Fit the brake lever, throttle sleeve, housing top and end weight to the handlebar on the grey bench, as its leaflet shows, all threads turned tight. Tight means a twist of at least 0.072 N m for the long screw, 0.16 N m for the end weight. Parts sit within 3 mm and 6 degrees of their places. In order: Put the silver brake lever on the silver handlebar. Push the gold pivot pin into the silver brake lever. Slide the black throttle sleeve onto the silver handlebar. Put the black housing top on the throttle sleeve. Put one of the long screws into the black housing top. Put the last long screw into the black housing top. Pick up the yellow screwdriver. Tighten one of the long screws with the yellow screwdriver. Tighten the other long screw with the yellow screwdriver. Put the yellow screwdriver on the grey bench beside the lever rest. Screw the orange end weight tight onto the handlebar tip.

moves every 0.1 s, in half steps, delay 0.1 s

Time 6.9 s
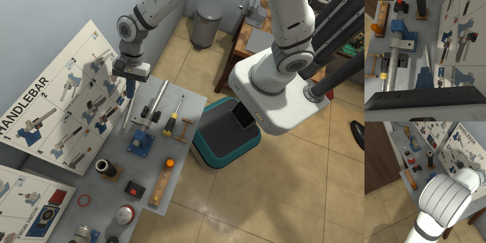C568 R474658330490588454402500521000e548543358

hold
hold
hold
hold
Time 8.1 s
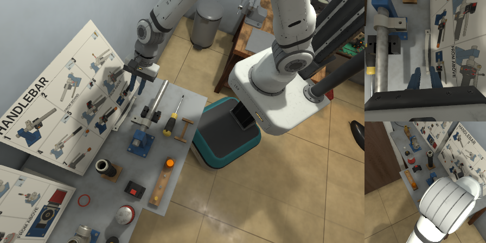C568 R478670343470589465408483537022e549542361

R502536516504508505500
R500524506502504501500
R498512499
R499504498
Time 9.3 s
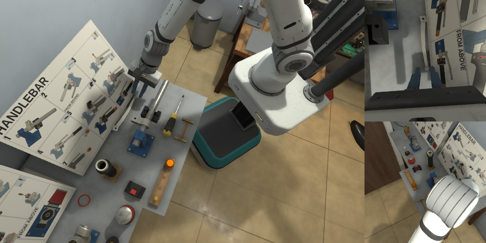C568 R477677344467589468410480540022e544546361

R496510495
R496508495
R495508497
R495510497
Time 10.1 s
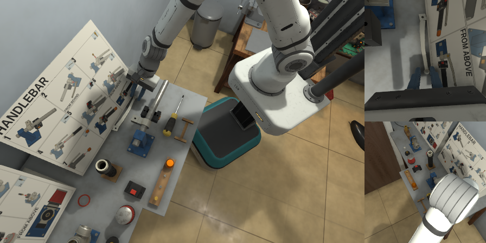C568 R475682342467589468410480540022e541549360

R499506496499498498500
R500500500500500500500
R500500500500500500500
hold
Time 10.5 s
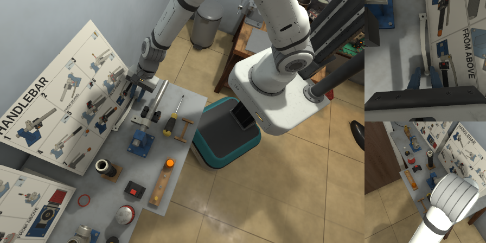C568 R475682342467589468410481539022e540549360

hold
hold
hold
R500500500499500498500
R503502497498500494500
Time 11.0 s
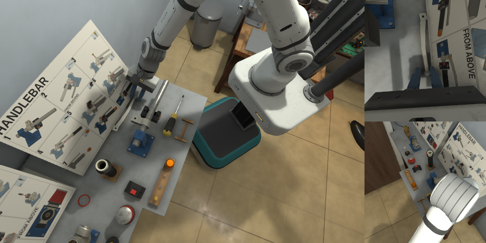C568 R475682342468589468410481539022e540550360

R505502495498500492500
R509500493495502489500
R510498493491502484500
R513498494491502482500
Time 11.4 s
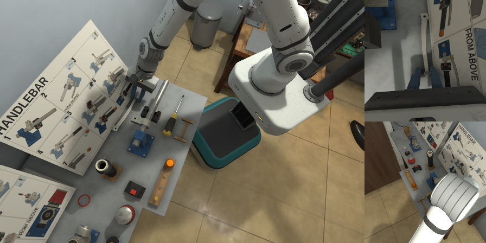C568 R476683341473590466409489540022e539550360

R515498494493502481500
R512498497494502487500
R502500499
R495502504500500500500
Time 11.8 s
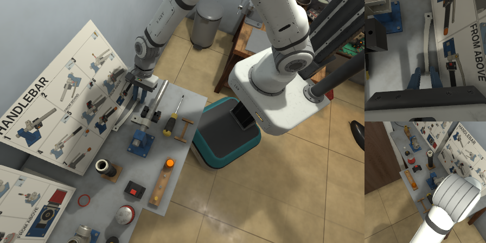C568 R479682340483591461409501542022e539551361

R494504502501500502500
R498506501501500502500
R500508500
R500508500
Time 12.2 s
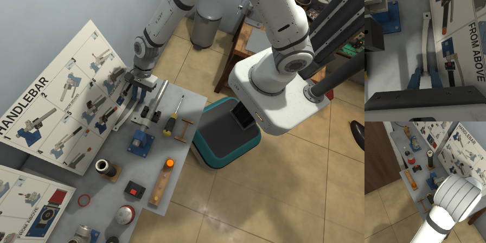C568 R478683340482591462409500542022e538552361

R500506500
R500506500
R500508500
R500500500
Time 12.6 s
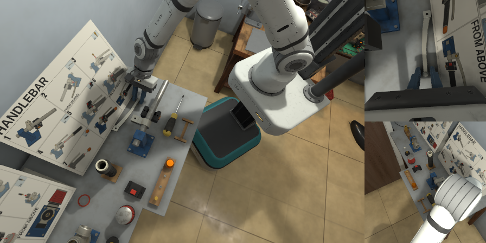C568 R478684340482591462409499542022e537553361

hold
hold
hold
hold
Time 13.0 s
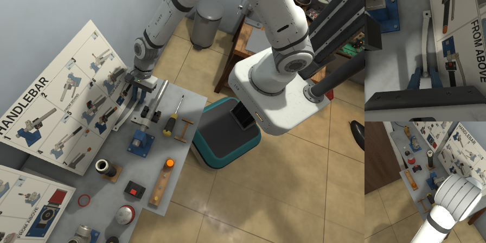C568 R478684340482591462409500542022e537552361

hold
R501500502
R501498502500500500478
hold
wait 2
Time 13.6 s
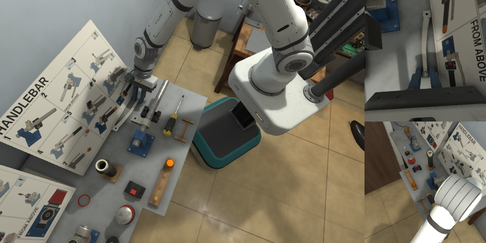C568 R478684340482591462409500542013e537552361

hold
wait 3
R501496502
R501490504
R504478507
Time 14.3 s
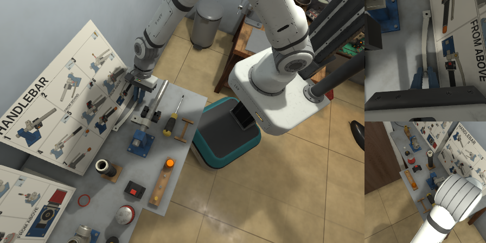C568 R478684341482591462409500542012e538552361

R505468511
R506458515
R506456515
R506458515
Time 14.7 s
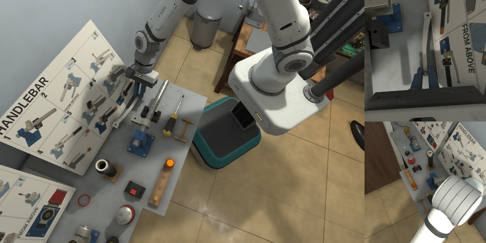C568 R479676343482591462409500542012e543546363

R506464513
R504478507
hold
hold
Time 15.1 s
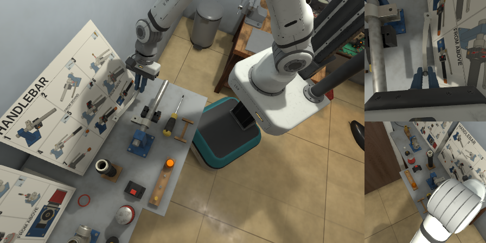C568 R480670345482591462409500542012e547543364

hold
R509482489492510494500
R521466478484524488500
R531452469476534482500
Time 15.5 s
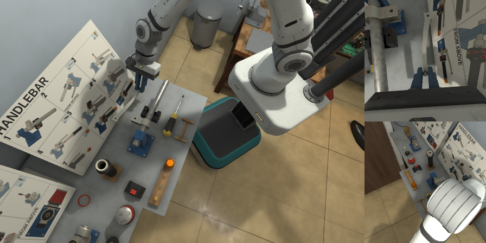C568 R481668344483590460412504547012e549541363

R533446464472540475500
R533446464469544471500
R533448464469544469500
R532450466468542467500
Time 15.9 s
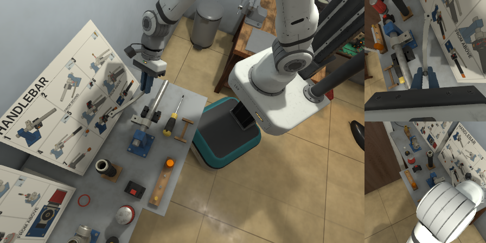C568 R490656335485582445436535569012e557536363

R530450467469540465500
R528452467469538463500
R527456470469536463500
R524458475469536463500
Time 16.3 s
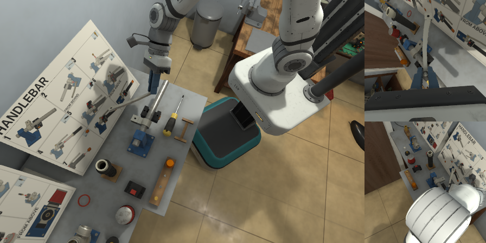C568 R495647329488573433466561572012e562533364

R521458478468536461500
R515462481468534459500
R510466485470532459500
R506472490469530457500
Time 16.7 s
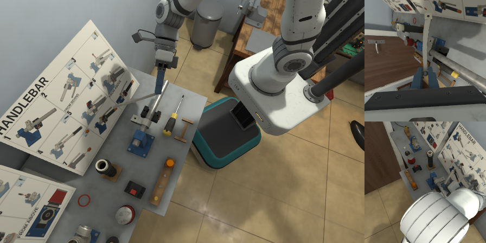C568 R499638324488559420505580559012e564531365

R501476496469530457500
R492486502469530457500
R488494508471530456500
R481500514470528454500
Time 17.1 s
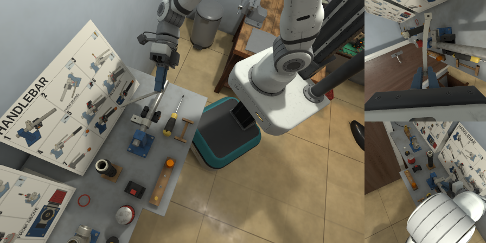C568 R499634324486545412543583535012e560534368

R478504519469526455500
R475510522467526455500
R471514523467526455500
R470516525467524455500
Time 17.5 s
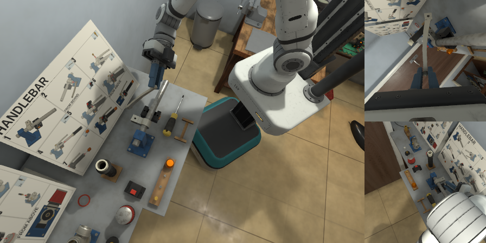C568 R494636328481528406574567505012e551541373

R468520528466522453500
R466524528464520454500
R463526531465518456500
R463530531465518458500
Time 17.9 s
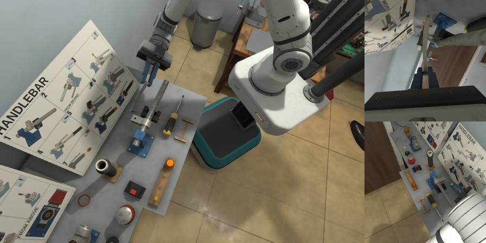C568 R486641335472510404592532476012e541552379

R466532533466516460500
R472530527470512469500
R478524519479508479500
R490512509488504489500
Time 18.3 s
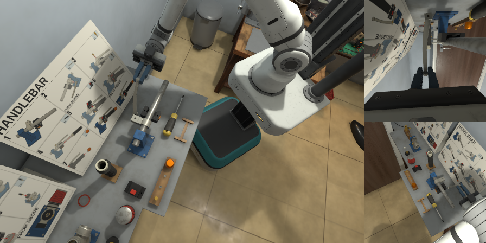C568 R480647340465498406594505465012e533563384

hold
R500500500
hold
hold
R500504500
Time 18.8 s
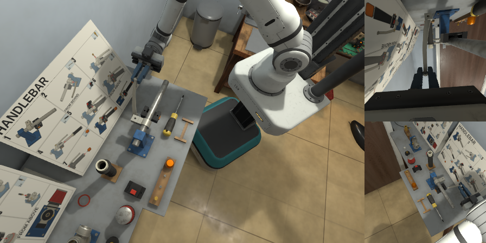C568 R479648341464496407593501464012e532564385

R501510502500502500500
R504512513
R511514526502500499500
R513514532510500497500
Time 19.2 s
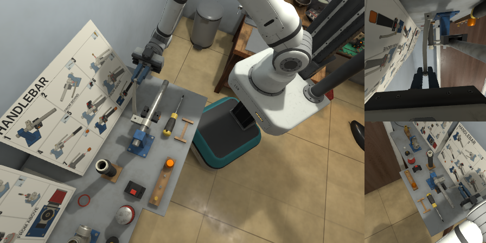C568 R480651344463497407593501463012e532565387

R513516532519500493500
R513516530524500489500
R513518530526498489500
R510520528526498490500
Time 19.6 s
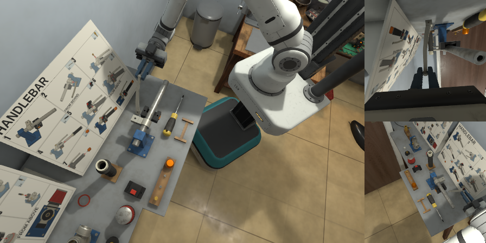C568 R483654350464514408593500463012e537561390

R511522526528500490500
R511522526528500490500
R511522526526500490500
R509522524526500489500
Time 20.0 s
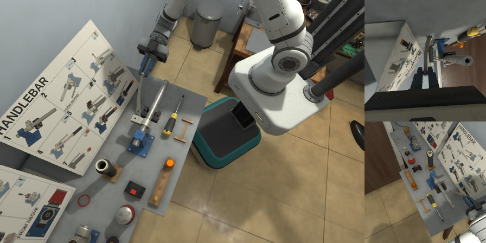C568 R485659356465534412593501464012e541555391

R508522523526500489500
R508524521528500490500
R508526521528500490500
R507524519526498489500
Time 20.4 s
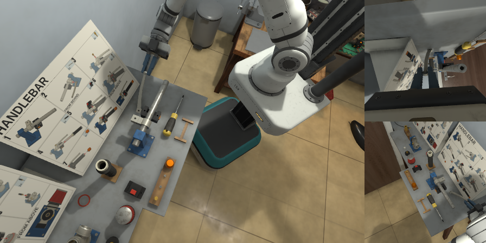C568 R486663360468551420593501463012e544551389

R507524517526500489500
R506524515526500490500
R508526514526500490500
R506526515528500490500
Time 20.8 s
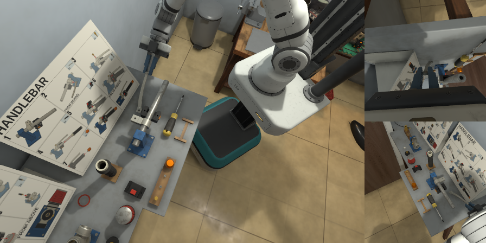C568 R488669364473567431593501464012e546549386

R506526513528500488500
R505526511526500489500
R505526511526500489500
R505526509526498490500
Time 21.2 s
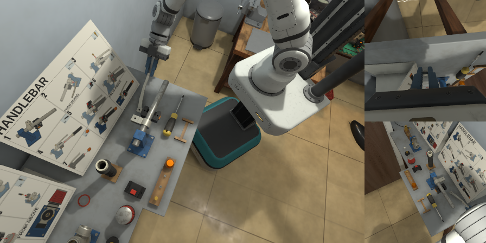C568 R489675366479581445593500464012e546547382

R504524507528498490500
R502524508528500490500
R502522506526500490500
R504520505526500489500
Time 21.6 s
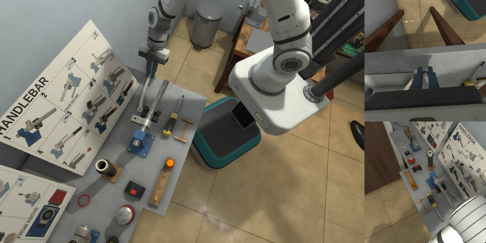C568 R489680368485592463593500464012e544547376

R501516504524500491500
R501510502515500496500
hold
hold
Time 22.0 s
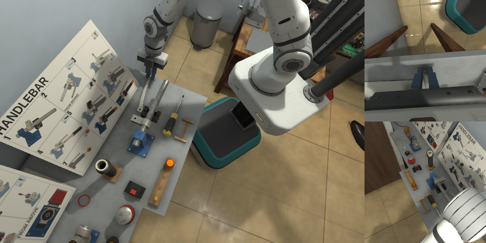C568 R490683369490597476593501464012e543547373

hold
hold
R500504500
R500508500
R500510500
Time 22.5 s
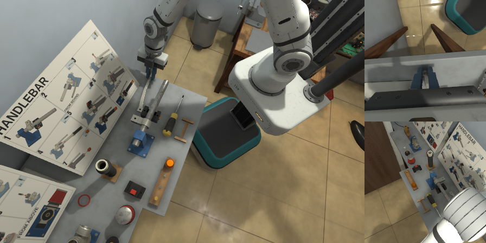C568 R490684369490597476593501464012e543548373

R500508500
R500508500
R500508500
R500500500
